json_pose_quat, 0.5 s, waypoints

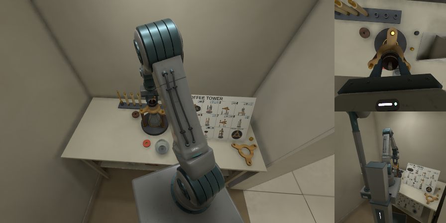R 557 23 234, 0 0 -100, -25 -97 0, 42. Base. Head -19 52. Camera -5 125 862, 58 -21 -79, -33 -94 0
{"arm": {"position": [0.557, 0.023, 0.234], "rotation": [0.001, -0.992, 0.127, -0.001], "gripper": 0.042}, "base": [0.000, 0.000, 0.000], "head": [-0.338, 0.903]}

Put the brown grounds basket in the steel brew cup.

{"arm": {"rotation": [-0.003, -0.992, 0.127, 0.000], "gripper": 0.070}}
